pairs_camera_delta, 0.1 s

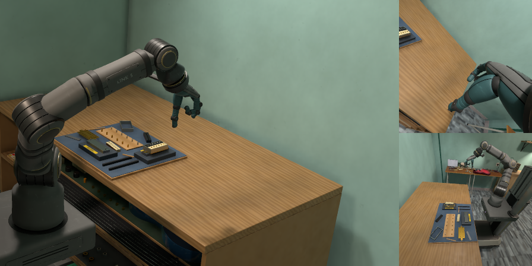R -38 -32 1542, -10 92 38, 73 -19 65, 32, tips 13 9 107, 13 69 93, 5 37 63. Base. Camera 843, 10 -92 -38

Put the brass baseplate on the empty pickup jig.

position x=-8 y=-12 z=+63 rotation rx=+0.4 ry=+0.0 rz=+0.1 grip=+2 thumb thumb_x=+0 thumb_y=-3 thumb_z=-13 index index_x=+0 index_y=-2 index_z=-1 middle middle_x=+0 middle_y=+0 middle_z=+0 | base forward=+0 left=+0 turn_left=+0.0
